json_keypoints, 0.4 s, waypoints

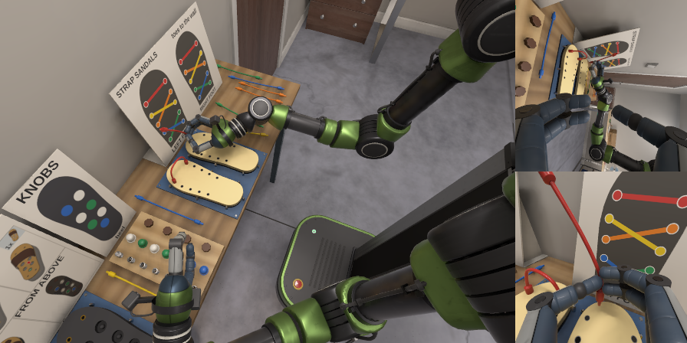R 672 -28 921, 94 29 -17, 32 -92 22, 0, tips 0 -7 130, 12 6 132, -12 8 131. L 479 275 1050, 41 -87 -27, 5 -27 96, 27, tips 0 22 129, 12 -21 131, -12 -21 131. Base. Camera 303 363 1586, 16 -46 -87, -93 -37 3
{"right": {"points": [559.2, -62.5, 941.4, 669.0, -18.5, 919.2, 675.5, -36.9, 923.5], "thumb": [0.0, -7.0, 129.7], "index": [11.5, 6.4, 131.6], "middle": [-11.5, 8.0, 130.6]}, "left": {"points": [429.3, 379.8, 1082.2, 480.2, 269.0, 1072.8, 477.9, 281.6, 1027.9], "thumb": [0.0, 22.5, 129.4], "index": [11.5, -21.2, 130.8], "middle": [-11.5, -21.4, 130.6]}, "base": [0.0, 0.0, 0.000]}

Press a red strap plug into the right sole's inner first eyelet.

{"right": {"points": [552.5, -45.8, 919.9, 664.0, -6.0, 898.0, 669.5, -25.2, 900.2], "thumb": [0.0, -1.1, 126.0], "index": [11.5, 0.8, 128.7], "middle": [-11.5, 4.6, 128.9]}, "left": {"points": [429.4, 379.8, 1082.2, 480.3, 269.0, 1072.9, 478.0, 281.7, 1027.8], "thumb": [0.0, 22.7, 129.3], "index": [11.5, -21.6, 130.6], "middle": [-11.5, -21.5, 130.5]}}
